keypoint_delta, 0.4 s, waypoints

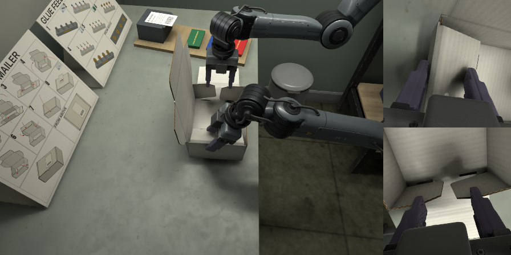R 88 706 758, -2 100 0, -100 -2 9, 62. L 56 719 539, -42 89 17, 8 -14 99, 51. Base. Camera 791, 0 78 63, 100 0 0

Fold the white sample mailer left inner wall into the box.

R503513500508499500499502501 L503510502498501492498497500 B500500500
